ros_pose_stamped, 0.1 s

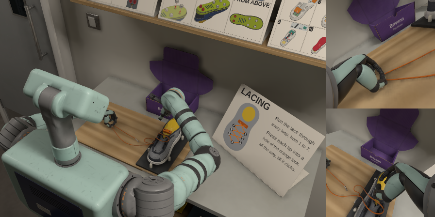R 553 33 180, -23 39 -89, 97 0 -24, 3, tips 14 28 90, 15 51 92, 6 37 62. L 542 303 15, 0 -31 -95, -100 0 0, 0, tips 15 -33 91, 16 -42 92, 5 -38 53. Base. Camera -366 -492 1150, 66 37 -65, 49 -87 0
right_pose: {position: {x: 0.5529, y: 0.0325, z: 0.1797}, orientation: {x: -0.705, y: -0.671, z: -0.053, w: 0.223}}
right_gripper: {position: 0.0033}
right_thumb: {thumb_x: 0.0143, thumb_y: 0.0281, thumb_z: 0.0905}
right_index: {index_x: 0.0151, index_y: 0.0513, index_z: 0.0917}
right_middle: {middle_x: 0.0056, middle_y: 0.0367, middle_z: 0.0620}
left_pose: {position: {x: 0.5416, y: 0.3032, z: 0.0146}, orientation: {x: 0.697, y: -0.700, z: 0.110, w: 0.111}}
left_gripper: {position: 0.0000}
left_thumb: {thumb_x: 0.0155, thumb_y: -0.0328, thumb_z: 0.0908}
left_index: {index_x: 0.0163, index_y: -0.0420, index_z: 0.0920}
left_middle: {middle_x: 0.0054, middle_y: -0.0376, middle_z: 0.0529}
base: {forward: 0.0000, left: 0.0000, turn_left: 0.000}

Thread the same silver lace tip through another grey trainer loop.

right_pose: {position: {x: 0.5529, y: 0.0324, z: 0.1797}, orientation: {x: -0.705, y: -0.671, z: -0.053, w: 0.223}}
right_thumb: {thumb_x: 0.0142, thumb_y: 0.0282, thumb_z: 0.0905}
right_index: {index_x: 0.0157, index_y: 0.0512, index_z: 0.0919}
right_middle: {middle_x: 0.0056, middle_y: 0.0368, middle_z: 0.0621}
left_pose: {position: {x: 0.5413, y: 0.3081, z: 0.0098}, orientation: {x: 0.697, y: -0.700, z: 0.110, w: 0.110}}
left_thumb: {thumb_x: 0.0160, thumb_y: -0.0408, thumb_z: 0.0853}
left_index: {index_x: 0.0179, index_y: -0.0355, index_z: 0.0860}
left_middle: {middle_x: 0.0054, middle_y: -0.0366, middle_z: 0.0544}
base: {forward: 0.0000, left: -0.0001, turn_left: 0.000}
